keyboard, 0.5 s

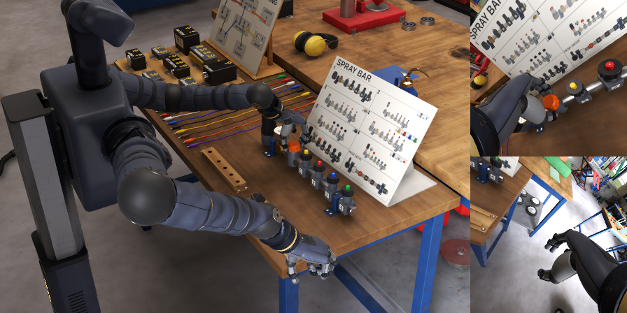R 113 1003 1042, 0 100 1, 96 0 28, 48, tips 15 15 125, 24 78 125, 6 78 126, -10 40 66, -21 39 59. L 124 1042 1634, 0 100 0, -85 0 -52, 36, tips 15 -20 125, 23 -72 125, 6 -72 125, -11 -43 56, -22 -41 51. Base. Camera 1985, -3 55 84, 100 5 0

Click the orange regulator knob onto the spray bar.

R> x1 L> a1 r15 z23 thumb 0 8 0 index 0 -9 0 middle 0 -9 0 ring 1 4 7 little 0 1 4
